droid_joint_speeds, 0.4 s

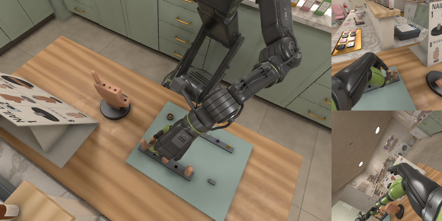R joints 22 35 20 108 -90 51 -121, 522 -299 341, 32 93 17, 94 -33 5, 96, tips 15 -12 123, 21 106 124, 4 106 125, -13 107 122, -28 104 102. L joints 68 43 -52 58 78 -54 28, 691 310 122, 12 -52 -84, -98 -22 0, 5, tips 15 -32 124, 16 -59 125, 6 -44 64, -10 -41 57, -22 -41 51. Torso joints 438. Base. Camera 806 458 643, -36 -33 -87, -69 72 1

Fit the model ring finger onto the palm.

[0.00, 0.00, 0.00, -0.01, 0.00, 0.00, -0.01, 0.00, 0.000, 0.000, 0.000, 0.000, 0.000, 0.000, 0.000, 0.000, 0.000, 0.000, 0.000, 0.000, 0.000, 0.000, 0.000, 0.13, 0.11, -0.15, 0.78, -0.36, -0.21, 0.91, 1.00, 0.000, 0.000, 0.000, 0.000, 0.000, 0.000, 0.000, 0.000, 0.000, 0.001, -0.004, -0.002, 0.000, 0.000, 0.000, 0.001, 0.000, 0.000, 0.000]
